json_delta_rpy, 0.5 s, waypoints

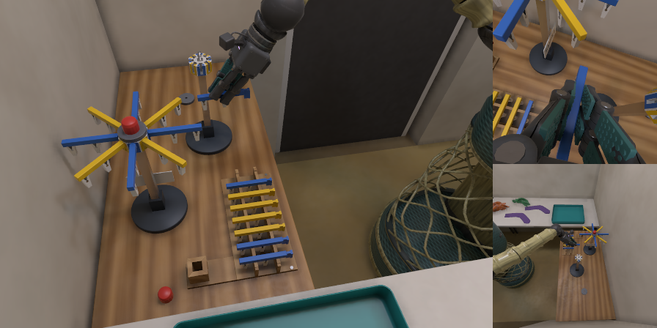R 872 -304 1002, 56 -12 -82, -20 -98 0, 11. Base. Camera 1056 314 1497, -24 -60 -76, -93 37 0

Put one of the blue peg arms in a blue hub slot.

{"arm": {"position": {"x": 51.5, "y": -93.8, "z": 74.0}, "rotation": {"roll": 0.0, "pitch": -1.6, "yaw": -0.3}, "grip": 0.00}}
